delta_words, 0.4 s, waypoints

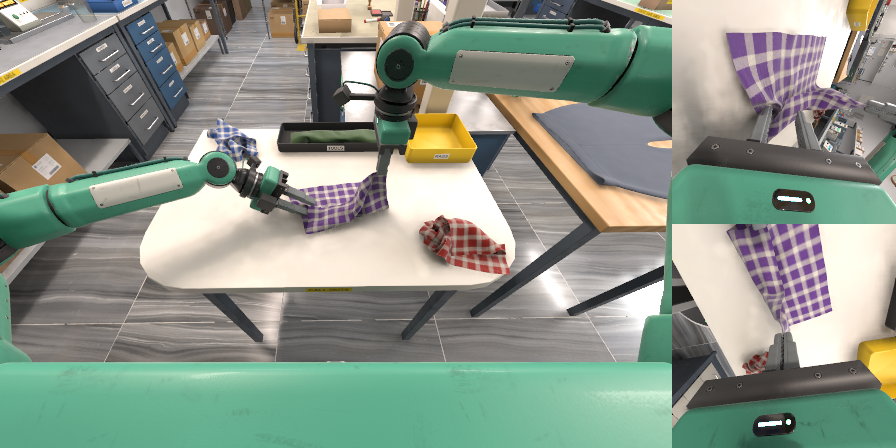R 99 344 419, -1 100 0, 0 0 100, 2. L -75 456 409, 84 55 1, 55 -84 -1, 35. Base. Head 0 52. Camera 489, 0 79 61, 100 0 0

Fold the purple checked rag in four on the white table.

R right 0 tipaway 0 close 2 L right 11 up 1 near 2 B500500500
